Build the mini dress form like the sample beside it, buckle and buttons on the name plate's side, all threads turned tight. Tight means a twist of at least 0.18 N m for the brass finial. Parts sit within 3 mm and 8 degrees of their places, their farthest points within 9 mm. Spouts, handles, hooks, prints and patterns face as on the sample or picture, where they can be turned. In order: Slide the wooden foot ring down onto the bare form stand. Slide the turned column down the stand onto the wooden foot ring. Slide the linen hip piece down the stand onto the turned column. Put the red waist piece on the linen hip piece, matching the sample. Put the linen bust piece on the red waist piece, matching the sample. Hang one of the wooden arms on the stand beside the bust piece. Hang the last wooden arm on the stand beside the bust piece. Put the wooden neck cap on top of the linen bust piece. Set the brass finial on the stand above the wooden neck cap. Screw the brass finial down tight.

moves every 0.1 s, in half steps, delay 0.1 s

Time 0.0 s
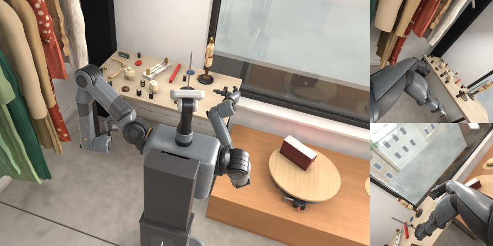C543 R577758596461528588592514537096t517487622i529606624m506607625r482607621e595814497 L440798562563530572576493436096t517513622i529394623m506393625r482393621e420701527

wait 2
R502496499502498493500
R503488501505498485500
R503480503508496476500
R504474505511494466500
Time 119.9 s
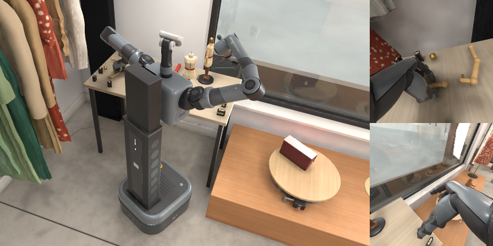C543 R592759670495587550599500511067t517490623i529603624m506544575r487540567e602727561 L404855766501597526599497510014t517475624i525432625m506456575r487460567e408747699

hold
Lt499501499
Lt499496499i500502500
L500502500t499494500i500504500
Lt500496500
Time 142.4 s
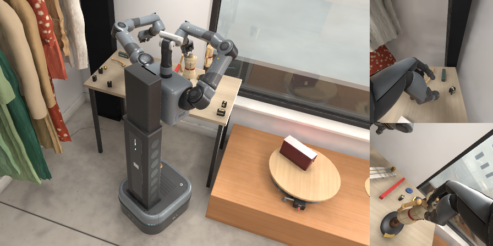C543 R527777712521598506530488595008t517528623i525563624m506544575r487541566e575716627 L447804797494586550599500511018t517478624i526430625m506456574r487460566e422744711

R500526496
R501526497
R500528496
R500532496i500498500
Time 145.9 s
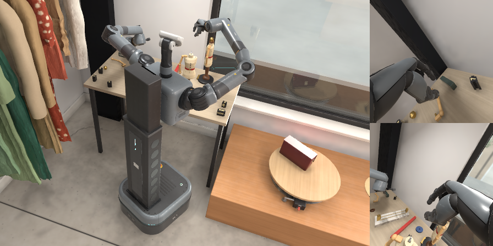C543 R539742722466589531495465594009t517528623i525564625m506544575r487541566e602737613 L418824799478594527565535432014t517475624i525432625m506456575r487460567e410745700

L469526503489530517500
R500500500 L469526503489530517500
L467526504488528519500e493506494
L467526504488528519500
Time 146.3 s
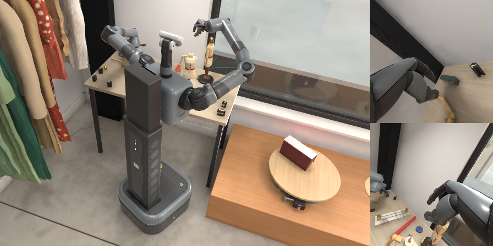C543 R539742722466589531495466594009t517528623i525564625m506544575r487541566e602737613 L411830800470592524543535417014t517475624i525432625m506456575r487460567e409745699

L469526503489530517500
L468530501487530518500
L472530504487528518500
L474530505488528519500
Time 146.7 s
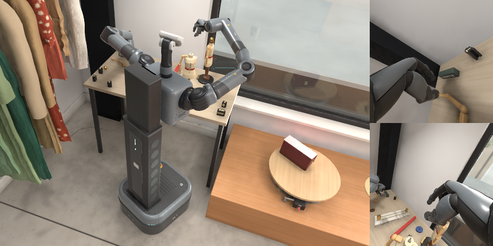C543 R539742722466589531495466594009t517528623i525564625m506544575r487541566e602737613 L404836800463590522518531407014t517475624i525432625m506456575r487460567e408746699

L475534503490528519500
L482536503489528517500
L484532504490524514500
L489528504495514508500
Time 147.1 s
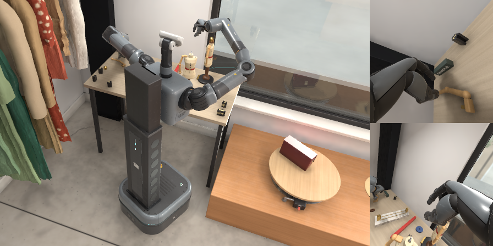C543 R539743722466589531495466594009t517528623i525564625m506544575r487541566e602737613 L399843801455586523494523403014t517475624i525432625m506456575r487460567e410747702

L494520502
hold
hold
L500498500500500500500
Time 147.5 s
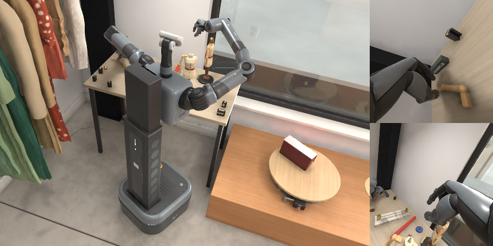C543 R539743722466589531495466594009t517528623i525564625m506544575r487541566e602737613 L398847802454586523490521403014t517475624i525432625m506456575r487460567e412748704

hold
hold
L495512504
L489526506
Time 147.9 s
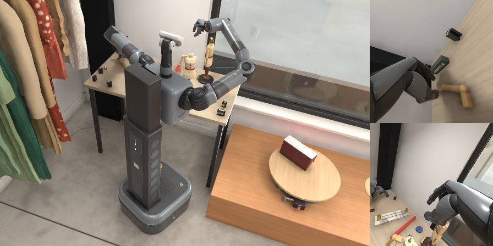C543 R539743722466589531495466594009t517528623i525564625m506544575r487541566e602737613 L398847802454586523490521403014t517475624i525432625m506456575r487460567e412748704

L486534507
L486534507
L489526506
L494518502
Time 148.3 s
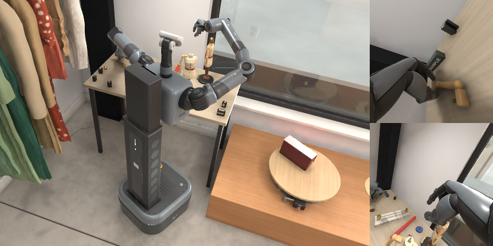C543 R539743722466589531495466594009t517528623i525564625m506544575r487541566e602737613 L395854804454586523490521403014t517475624i525432625m506456575r487460567e417751709

L496512500
hold
hold
R496502506 L496508501t502499501i500503500
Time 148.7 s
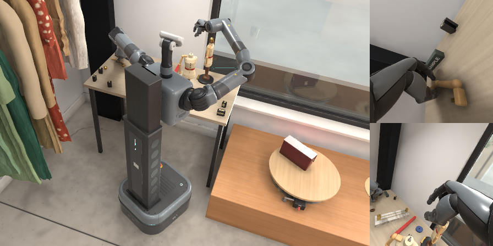C543 R539742721466589531495465594009t517528623i525564625m506544575r487541566e602737613 L395854804454586523490521403013t515473623i525432625m506456575r487460567e418752711

L494504502t502496501i500505500
Lt501496500i499506500
Lt501495500i499506500
Lt501495500i499506500
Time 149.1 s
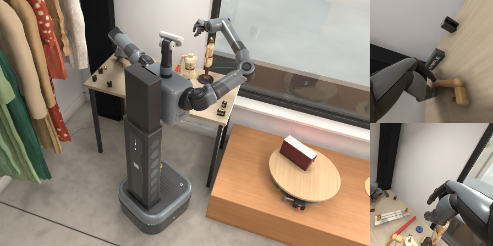C543 R539743722466589531495465594009t517528623i525564625m506544575r487541566e602737613 L394854804454586523490521403006t516470624i525438625m506456575r487460567e417752711

L503502501i499506500
Lt501495500i499506500
Lt502498499i500503499
R500500500 L503502501t502492498i499507497m500500499r500500499
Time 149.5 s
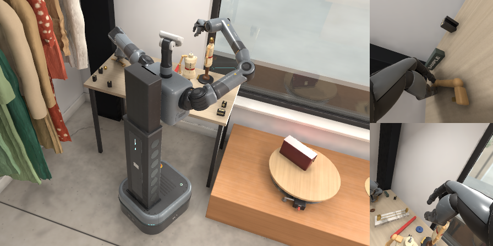C543 R538743722466589531495465594009t517528623i525564625m506544575r487541566e602737613 L394854804454586523490521403000t515466624i524443626m506456575r487460567e417752711

Lt503487495i499513494m500500497r500500497
Lt503484494i499516493
Lt503487496i499513495m500500497r500500497
Lt503492498i499508497m500500497r500500497
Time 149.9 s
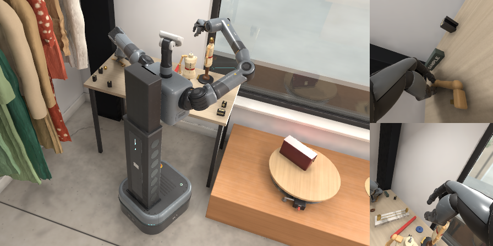C543 R538743722466589531495466594009t517528623i525564625m506544575r487541566e602737613 L394854804454586523490521403000t515465623i524444625m506456572r487460564e418752711

Lt503494499i499506498m500500497r500500497
Lm500500497r500500497
Lm500500497r500500497
Lm500500497
